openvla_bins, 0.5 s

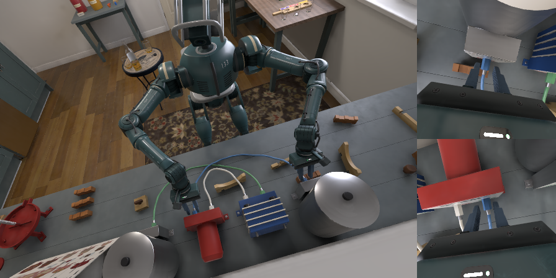R -66 299 786, 26 83 49, -96 29 2, 29. L 403 153 775, 26 82 50, -96 29 2, 29. Base. Camera 880, -19 -55 -82

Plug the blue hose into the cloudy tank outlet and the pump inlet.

100 40 115 129 128 128 68 101 41 118 128 128 128 68 128 128 128
